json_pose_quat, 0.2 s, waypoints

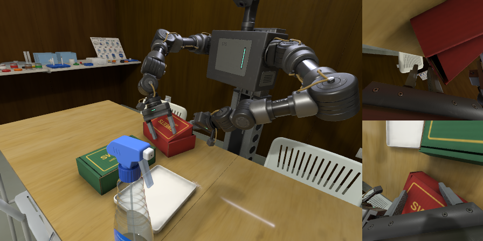R 587 109 80, -13 47 -87, 65 -63 -43, 80. L 442 104 83, 9 -86 -50, 81 -22 54, 24. Base. Camera 930 698 457, -53 -74 -42, -83 56 7
{"right": {"position": [0.587, 0.109, 0.080], "rotation": [0.251, -0.902, -0.351, -0.027], "gripper": 0.080}, "left": {"position": [0.442, 0.104, 0.083], "rotation": [0.463, 0.758, 0.416, -0.194], "gripper": 0.024}, "base": [0.000, 0.000, 0.000]}

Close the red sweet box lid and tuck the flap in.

{"right": {"position": [0.584, 0.110, 0.071], "rotation": [0.217, -0.901, -0.375, -0.023]}, "left": {"position": [0.427, 0.142, 0.108], "rotation": [0.456, 0.754, 0.428, -0.201]}}
